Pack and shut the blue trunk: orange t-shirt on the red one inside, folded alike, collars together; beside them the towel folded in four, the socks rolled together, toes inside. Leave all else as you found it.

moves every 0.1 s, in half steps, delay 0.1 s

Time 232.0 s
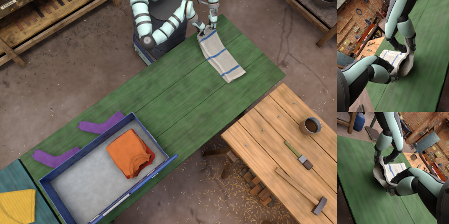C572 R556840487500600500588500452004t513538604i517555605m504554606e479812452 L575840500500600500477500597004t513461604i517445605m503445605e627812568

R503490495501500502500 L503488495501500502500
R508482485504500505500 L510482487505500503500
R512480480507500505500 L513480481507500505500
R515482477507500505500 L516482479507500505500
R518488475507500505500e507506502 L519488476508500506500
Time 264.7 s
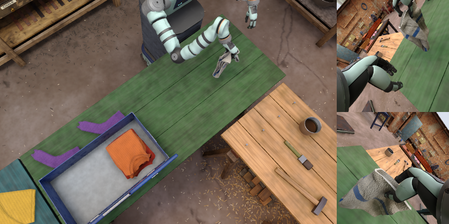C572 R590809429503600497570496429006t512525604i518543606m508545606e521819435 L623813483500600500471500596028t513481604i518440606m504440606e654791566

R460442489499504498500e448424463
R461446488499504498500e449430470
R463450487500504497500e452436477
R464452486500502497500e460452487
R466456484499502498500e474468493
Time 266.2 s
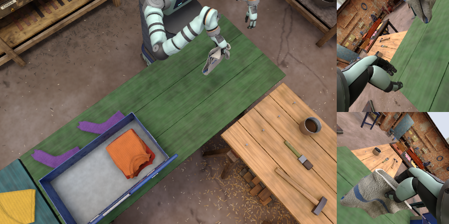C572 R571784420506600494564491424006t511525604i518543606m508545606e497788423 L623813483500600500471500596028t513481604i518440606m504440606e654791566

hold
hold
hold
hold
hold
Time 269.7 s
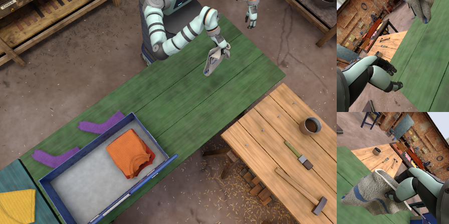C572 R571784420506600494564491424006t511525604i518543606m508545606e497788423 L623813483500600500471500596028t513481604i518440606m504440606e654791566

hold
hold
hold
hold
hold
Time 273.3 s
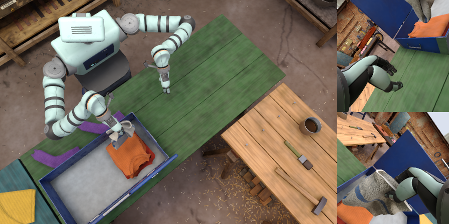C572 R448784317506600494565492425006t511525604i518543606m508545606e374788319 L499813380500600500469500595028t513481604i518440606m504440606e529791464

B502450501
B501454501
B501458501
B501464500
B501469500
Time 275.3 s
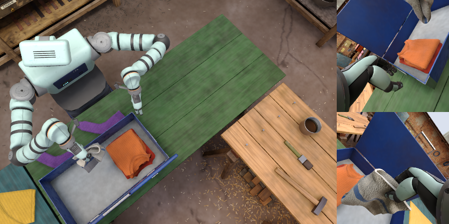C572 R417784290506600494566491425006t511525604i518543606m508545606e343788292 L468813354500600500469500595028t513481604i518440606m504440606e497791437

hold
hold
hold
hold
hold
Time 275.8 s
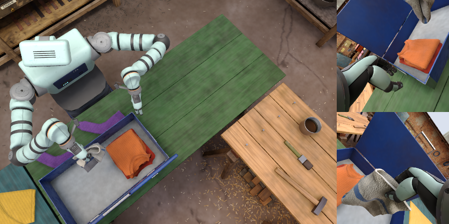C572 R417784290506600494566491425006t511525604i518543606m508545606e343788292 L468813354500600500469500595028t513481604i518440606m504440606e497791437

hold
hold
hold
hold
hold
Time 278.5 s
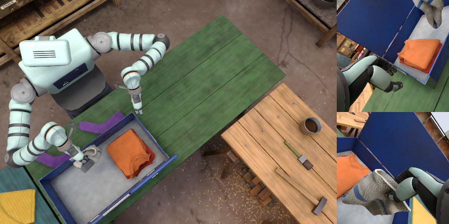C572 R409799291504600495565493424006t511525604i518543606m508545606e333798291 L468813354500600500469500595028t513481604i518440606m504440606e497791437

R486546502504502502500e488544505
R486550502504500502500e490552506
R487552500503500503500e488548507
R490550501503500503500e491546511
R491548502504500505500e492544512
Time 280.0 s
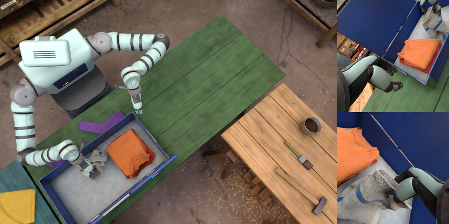C572 R409835283496600505565506424006t511525604i518543606m508544606e331826298 L468813354500600500469500595028t513481604i518440606m504440606e497791437

hold
hold
R498494501
hold
hold
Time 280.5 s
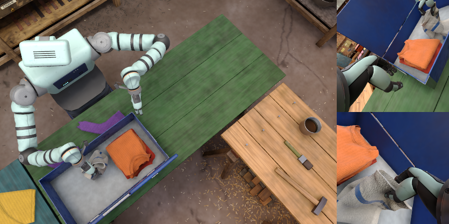C572 R411837281495600505564507424006t511525604i518543606m508544606e332827298 L467813354500600500469500595028t513481604i518440606m504440606e497791437

hold
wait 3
R503500495503500500500
R508504488
R511506485501500502500
R511508485501500502500
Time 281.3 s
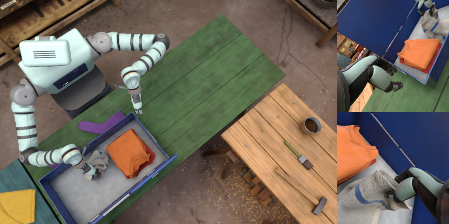C572 R412837280495600506564508424006t511525604i518543606m508544606e333827298 L468813354500600500469500595028t513481604i518440606m504440606e497791437

R513508484503500503500
R513510481503500503500e524508506
R513512481503500503500
R516514482504500502500
R515514480
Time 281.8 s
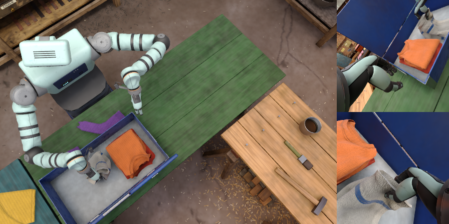C572 R416841275492599509564512424006t511524604i518542606m508544606e338828299 L468813354500600500469500595028t513481604i518440606m504440606e497791437

R515514480503500503500
R515516480503500503500
R515516480503500503500
R513516481503500503500
R513518481505500503500
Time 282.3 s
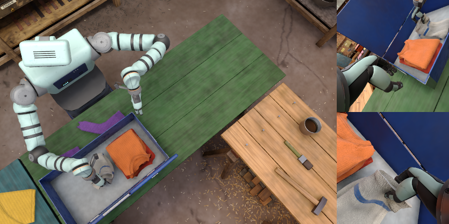C572 R420846268489599512564516425006t511524605i518542606m508544605e344828300 L468813354500600500469500595028t513481604i518440606m504440606e497791437

R513520481505500503500
R511518483503500503500
R511518485503500503500
R510518487503500503500
R508516488503500503500
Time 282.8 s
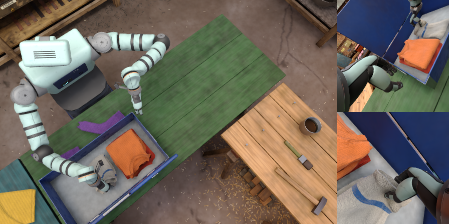C572 R424853263486598517563522426006t511524605i518542605m507544605e350826301 L468813354500600500469500595028t513481604i518440606m504440606e497791437

R507514489503500503500
R505514491
R506512492503500500500
hold
hold
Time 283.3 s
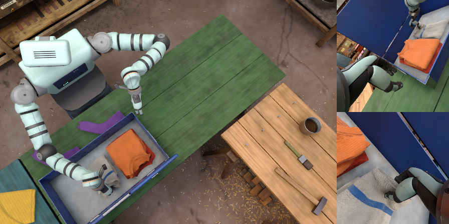C572 R427858260484597520562526426006t511524605i518542605m507544605e355825302 L468813354500600500469500595028t513481604i518440606m504440606e497791437

hold
hold
R497500500
R499504498
R500506500
R500506500
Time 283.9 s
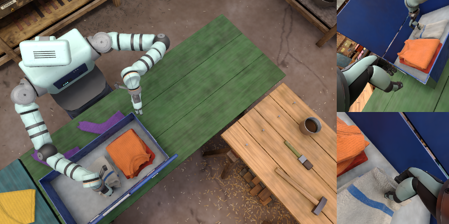C572 R427859259484597520562526426006t511524605i518542605m507544605e355825302 L468813354500600500469500595028t513481604i518440606m504440606e497791437

R500504500
R500504500
hold
hold
hold
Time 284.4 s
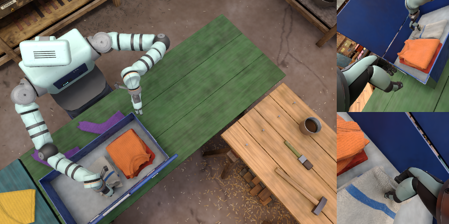C572 R427861259484597520563526426006t511524605i518542605m507544605e355825302 L468813354500600500469500595028t513481604i518440606m504440606e497791437

hold
R498496501497500500500t505532487
R498496501496500498500t504522493i499491496m496497498
R497496500496500495500t502500500i500515502m496513501
R499496498495500494500t502484500i500525501m497525500
R500496500493500495500t502480499i499526499m499525499
R500496500493500495500t501479499i498523497m499520498
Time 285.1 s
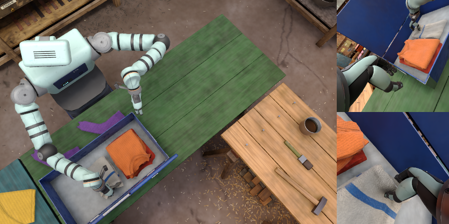C572 R428860258486598517563521425019t512523605i519553607m504555606e354827302 L468813354500600500469500595028t513481604i518440606m504440606e497791437

R500496500494500492500t500491499i499511498m500509499
R497498500494500492500m500503500
R494502500493500495500t500501500
R494498500500500500500
hold
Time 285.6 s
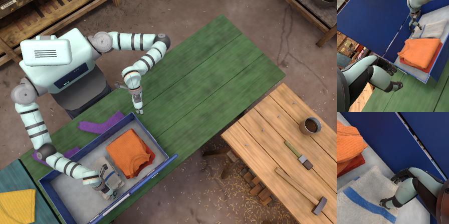C572 R429859258490599511564515425055t513505604i518573605m504573605e352828302 L468813355500600500469500595028t513481604i518440606m504440606e497791437

hold
R494500500502500499500
hold
R494498500500500500500
Re499486493
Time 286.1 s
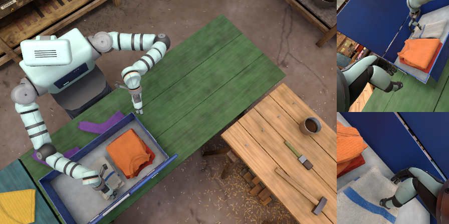C572 R429859258491599511564515425055t513506604i518573605m504573605e352828302 L468813354500600500469500595028t513481604i518440606m504440606e497791437

Re495478488
hold
hold
hold
hold
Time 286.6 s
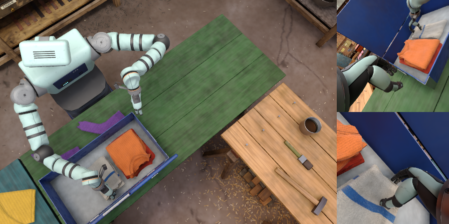C572 R428859258491599511564515425055t513506604i518573605m504573605e350825300 L467813354500600500469500595028t513481604i518440606m504440606e497791437

hold
R495482504497500497500
R492468506496500495500
R491460511495500497500
R489456512493500495500
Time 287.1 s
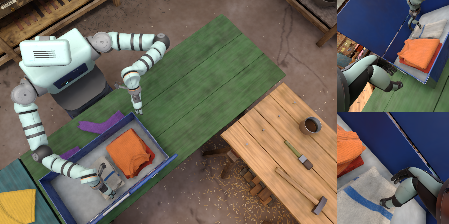C572 R428855258492599509564512424055t513506604i518573605m504573605e349825300 L468813354500600500469500595028t513481604i518440606m504440606e497790437

R489454512496500495500
R486454514497500497500
R483452514497500497500
R480450517497500497500
R476448518
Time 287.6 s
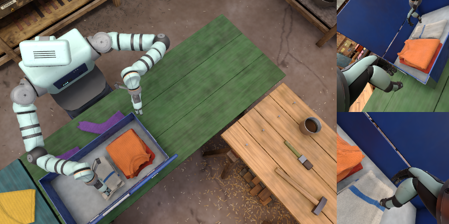C572 R425842262496600505565506424055t513506604i518573605m504573605e344823298 L468813354500600500469500595028t513481604i518440606m504440606e497791437

R473448517499500498500
R471450519496500498500
R470452520
R469454519499500498500
R469458519499500498500
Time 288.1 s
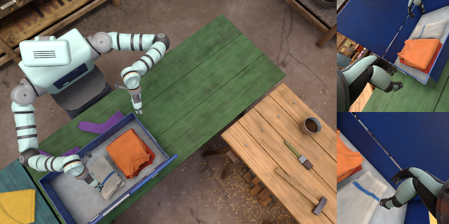C572 R417829266498600502565503424055t513506604i518573605m504573605e338818295 L468813354500600500469500595028t513481604i518440606m504440606e497791437

R469462519499500498500
R470464517499500498500
R472468516499500498500
R474474516
R485484510
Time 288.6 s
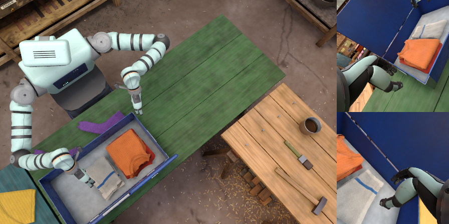C572 R409820271500600500565500424055t513506604i518573605m504573605e330813293 L467813354500600500469500595028t513481604i518440606m504440606e497791437

R495494504500500500500
hold
hold
B499500500
B493497500
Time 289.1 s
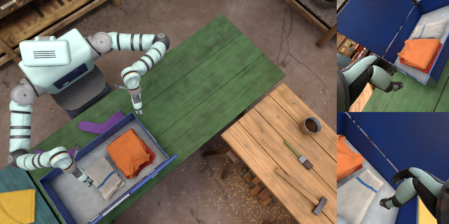C572 R408819272500600500565500424055t513506604i518573605m504573605e328812293 L468813354500600500469500595028t513481604i518440606m504440606e497791437

B482491500
B470486500
B459481500
B451478500
B447476500
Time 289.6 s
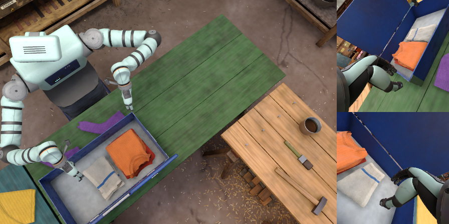C572 R393819279500600500565500424055t513506604i518573605m504573605e316812299 L453813362500600500469500595028t513481604i518440606m504440606e485790444

B447476500
B450477500
B456480500
B465483500
B475488500
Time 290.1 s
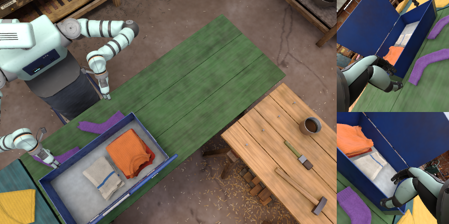C572 R366819293500600500565500424055t513506604i518573605m504573605e289812313 L425813375500600500469500595028t513481604i518440606m504440606e458791457

B488495500
hold
hold
hold
hold
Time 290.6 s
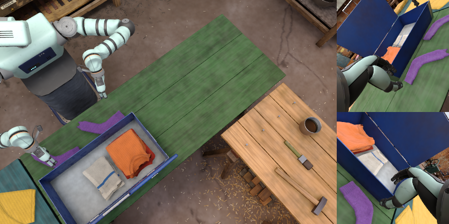C572 R363820294500600500565501424055t513506604i518573605m504573605e283812316 L422814377500600500469500595028t513481604i518440606m504440606e451791460

hold
hold
hold
hold
hold
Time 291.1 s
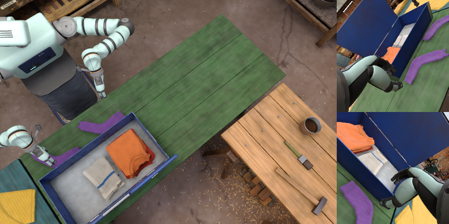C572 R362819295500600500565500424055t513506604i518573605m504573605e282812316 L421813377500600500469500595028t513481604i518440606m504440606e451791461

R484502506499496498500t500503500i500497500m500499500 L514498507500502500500
R468506509499492498500t500505500i500494500m500495500 L527500511
R464510510497490497500 L534500513500504500500
R461514509497488497500t500504500i500497500m500499500 L540502516
R458516512497486497500t500513499i500492500m500497499 L547504515499504498500
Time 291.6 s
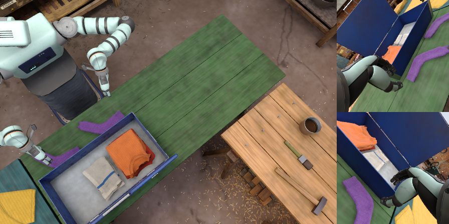C572 R356822296502600499569498428046t513510604i518568605m504569605e276815317 L428814379500600500471500596028t513481604i518440606m504440606e451792465

R455518512497486497500t500503500i500497500m500499500 L550504516499506498500
R452522511496484498500t500499500i500501500 L551504517500506500500
R453524513496484498500e454534526 L554506518500504500500
R453528513499486498500e453538529 L557506518500504500500
R452530514499486498500e453536531 L558504519502506499500
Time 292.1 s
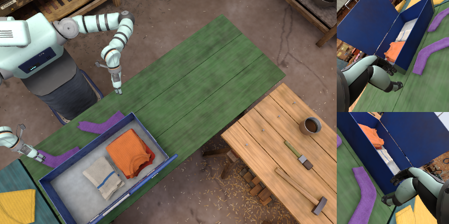C572 R344828299505600496579493439042t513512604i518567605m504568605e261822323 L443816383500600500476500597028t513481604i518440606m504440606e451794475

R453530516497488497500 L558506519502506499500
R456532516497490497500 L558506519499506498500
R458534515499490498500 L555504519499506498500
R459534513499490498500 L555504519500504500500
R462534514499492498500 L553504516500504500500
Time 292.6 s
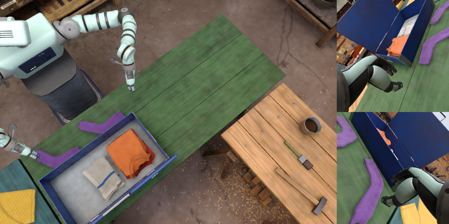C572 R332838303509599494585490448043t513512604i518568605m504568605e247832333 L459818388500600500482500598028t513481604i518440606m504440606e450795481

R465534514500492497500e478538545 L550506516500506497500e500518497
R469532513500492497500e482538544 L544504515
R471530512499492498500e484530540 L541504515500504500500
R473526512499494498500 L537502513500504500500
R478522511499494498500 L532500510
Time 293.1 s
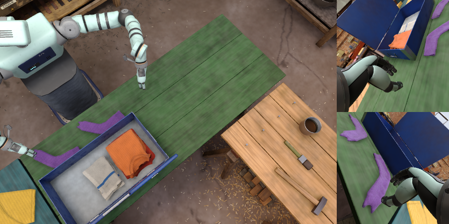C572 R323847306512599494588487455043t513512604i518568605m504568605e240841346 L473820392499600500486500599028t513481604i518440606m504440606e449798482

R488512507 L516500507502502499500
L504498505
hold
hold
R500506500t500502500i500497500m500497500
R500512500t500505500i500495500m500495500
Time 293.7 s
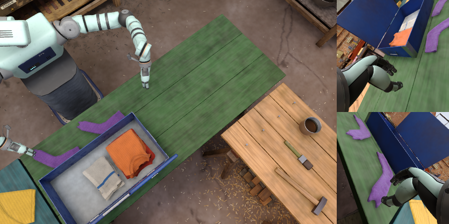C572 R321850307513599494589486457043t513512604i518568605m504568605e238844350 L476820393500600500487500599028t513481604i518440606m504440606e449799481

R500516500m500495500
R500520500501500502500t500501500i500500501m500499500
R502522499t500507500i500496500m500498500
R502522499500500503500t500501500i500498500m500498500
R502522499t500506499i500495499m500497499e512516508
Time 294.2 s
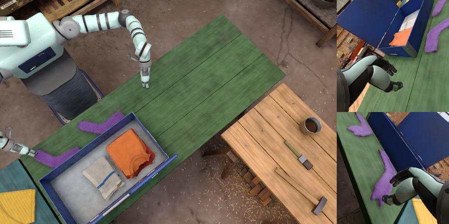C572 R322856307512599495589487457035t513516604i518564605m504564605e239847352 L476820393500600500487500599028t513481604i518440606m504440606e449799481

R502522499501498502500t501516496i500489497m500493498e512518508
R500522500t500499500i500501500m500500501
R500520500m500501501
R500516500m500503501
R500514500500500503500
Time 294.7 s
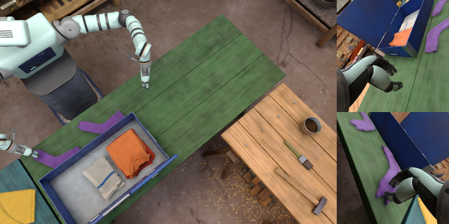C572 R322863306510599496590489458025t513522603i518559605m504560605e241850355 L476820393500600500487500599028t513481604i518440606m504440606e449799481

R500508500
hold
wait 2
Rt500504500i500497500m500496500
Ri500496500m500495500
Rm500495500
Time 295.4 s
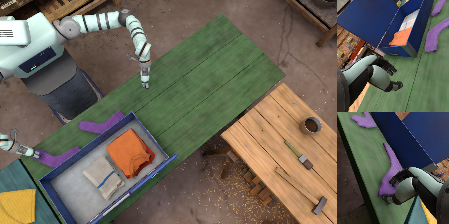C572 R322865306509599495590490458029t513519604i518561605m504560605e242851355 L476820393500600500487500599028t513481604i518440606m504440606e449799481

Rt500503500i500496500m500495500
Ri500496500m500495500
Rt500503500m500495500
Ri500496500m500495500
Rt499503500i500496500m500495500
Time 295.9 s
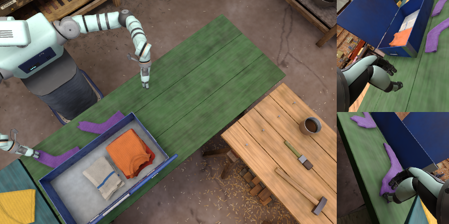C572 R322865306509599495590490458018t513523604i517555605m504552605e242851355 L476820393500600500487500599028t513481604i518440606m504440606e449799481

Rt499503500i500496500m500495500
Rt500503500i500496500m500495500
Rt500503501i500496501m500495500
Rt500503500i500496500m500495499
Rt500504500i500495500m500494500
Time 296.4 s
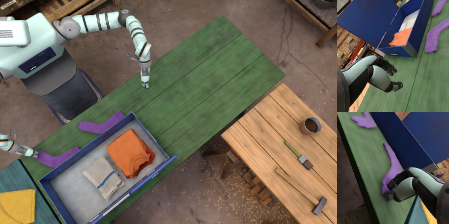C572 R322865306509599495590490458008t513527605i517549606m504545606e242851355 L476820393500600500487500599028t513481604i518440606m504440606e449799481

Rt500505500i500493500m500495500
Rt500505500m500495500
Rt500505500i500494499
Rt500506499i500494498
Rt500507499
